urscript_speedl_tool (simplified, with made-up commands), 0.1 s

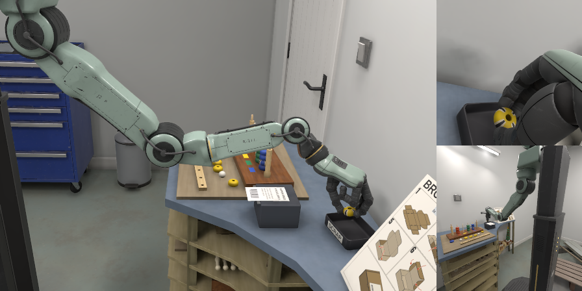R 375 584 960, 19 98 -7, 87 -20 -44, 25, tips 19 33 148, 31 77 150, 8 77 150, -14 52 67. Base. Camera 1474, 1 39 92, 100 -4 0

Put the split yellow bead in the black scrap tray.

speedl(in_tool([0.000, 0.000, 0.000, 0.00, 0.00, 0.00]), a=5)
rq_move(232)
set_thumb([0.000, 0.000, 0.000])
set_index([0.000, 0.000, 0.000])
set_middle([0.000, 0.000, 0.000])
set_ring([0.000, 0.000, 0.000])
set_base([0.000, 0.000, 0.00])
